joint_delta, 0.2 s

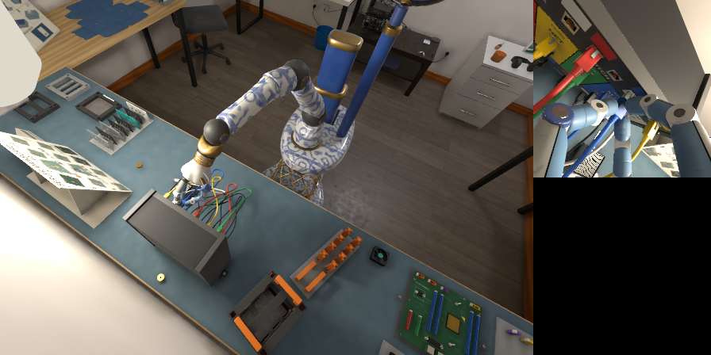R joints 23 28 4 74 4 35 51, 708 -219 236, 66 -17 -73, 15 -93 35, 12, tips 0 -14 144, 12 6 145, -12 7 144. Torso joints 414. Base. Camera 919 127 953, -49 -18 -85, -44 89 7

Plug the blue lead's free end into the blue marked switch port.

R506496507517508466493488t500508496i493496496m510493494 B500500500
